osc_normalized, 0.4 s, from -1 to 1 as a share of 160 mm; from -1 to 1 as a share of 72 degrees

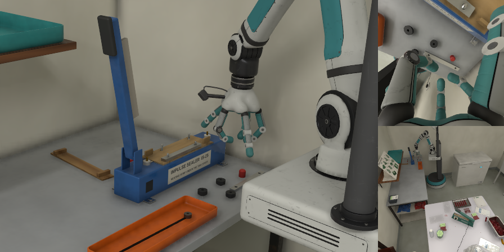R 444 -158 917, 0 1 -100, -36 -93 -1, 28, tips 0 -22 133, 113 -37 129, 13 17 133, -13 17 133, -113 -36 129. Base. Camera -454 1107 1498, 61 -72 -33, -75 -66 5

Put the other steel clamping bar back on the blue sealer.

[-0.165, -0.118, -0.297, -0.005, -0.004, -0.607, 0.65, 0.000, 0.000, 0.000, 0.000, 0.000, 0.000, 0.000, 0.000, 0.000, 0.000, 0.000, 0.000, 0.000, 0.000, 0.000, 0.000, 0.000, 0.000]
